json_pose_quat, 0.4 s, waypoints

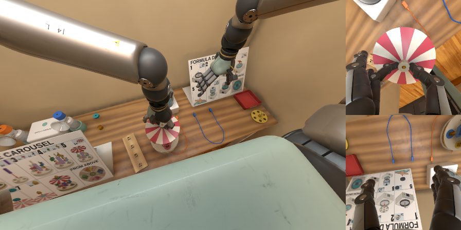R 458 -323 267, 0 0 -100, 0 100 0, 126, tips 0 -75 145, 23 74 147, 0 74 147, -23 74 147. L 352 -35 206, 1 1 -100, -72 -70 -2, 19, tips 0 21 145, 23 -82 144, 0 -16 146, -23 -77 145. Base. Camera 119 -20 667, 50 -14 -86, -27 -96 0
{"right": {"position": [0.458, -0.323, 0.267], "rotation": [0.001, 0.000, -1.000, -0.001], "gripper": 0.126, "thumb": [0.000, -0.075, 0.145], "index": [0.023, 0.074, 0.147], "middle": [0.000, 0.074, 0.147], "ring": [-0.023, 0.074, 0.147]}, "left": {"position": [0.352, -0.035, 0.206], "rotation": [0.008, -0.921, 0.388, -0.005], "gripper": 0.019, "thumb": [0.000, 0.021, 0.145], "index": [0.023, -0.082, 0.144], "middle": [0.000, -0.016, 0.146], "ring": [-0.023, -0.077, 0.145]}, "base": [0.000, 0.000, 0.000]}

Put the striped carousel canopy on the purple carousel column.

{"right": {"rotation": [0.000, 0.000, -1.000, 0.000]}, "left": {"position": [0.352, -0.035, 0.195], "gripper": 0.005, "thumb": [0.000, 0.010, 0.141], "index": [0.023, -0.082, 0.143], "middle": [0.000, -0.002, 0.140]}}
